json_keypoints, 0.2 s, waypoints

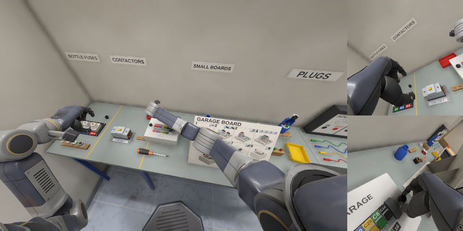R 564 -93 98, -1 -5 -100, 5 -100 5, 7, tips 14 32 124, 15 62 126, 7 45 62, -10 42 56, -22 42 51. L 467 284 346, 38 -6 -92, -91 14 -39, 32, tips 15 -15 124, 15 -78 126, 7 -44 74, -10 -40 66, -22 -39 59. Base. Camera 112 -11 725, 66 -10 -74, -15 -99 0
{"right": {"points": [564.9, -87.6, 218.3, 563.2, -79.6, 97.8, 564.5, -106.6, 99.0], "thumb": [14.4, 31.6, 123.8], "index": [15.4, 62.4, 125.5], "middle": [6.6, 45.1, 62.3], "ring": [-9.9, 42.1, 56.3], "little": [-21.8, 41.7, 51.3]}, "left": {"points": [421.3, 290.8, 457.1, 443.7, 287.5, 336.4, 490.7, 280.4, 356.4], "thumb": [15.4, -14.5, 124.5], "index": [15.1, -78.3, 125.7], "middle": [6.6, -43.9, 74.4], "ring": [-9.8, -40.4, 66.0], "little": [-21.6, -39.4, 59.3]}, "base": [0.0, 0.0, 0.000]}

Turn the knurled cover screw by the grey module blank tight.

{"right": {"points": [564.0, -88.7, 218.6, 562.3, -83.5, 98.3, 563.5, -103.4, 99.0], "thumb": [15.4, 36.6, 122.8], "index": [16.4, 56.9, 124.5], "middle": [6.5, 45.3, 62.4], "ring": [-10.0, 42.3, 56.1], "little": [-21.1, 40.9, 51.8]}, "left": {"points": [421.6, 291.1, 456.9, 444.0, 287.9, 336.3, 490.8, 280.8, 356.1], "thumb": [15.3, -14.7, 124.5], "index": [15.0, -78.5, 125.7], "middle": [6.6, -43.9, 74.5], "ring": [-9.8, -40.4, 66.2], "little": [-20.8, -39.5, 59.5]}, "base": [-0.1, -0.1, 0.000]}
